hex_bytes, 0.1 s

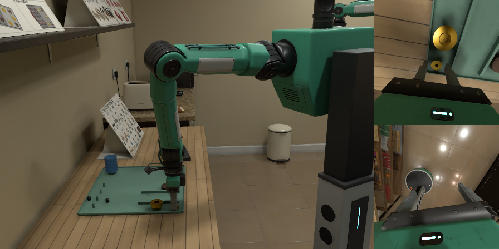R 754 206 1879, 0 100 0, 90 0 44, 110. L -68 674 1233, -1 100 0, 1 0 100, 44. Camera 1555, -1 29 96, 100 3 0

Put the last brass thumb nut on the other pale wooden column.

8008008008008008000008047FF8257FD7F17FE994
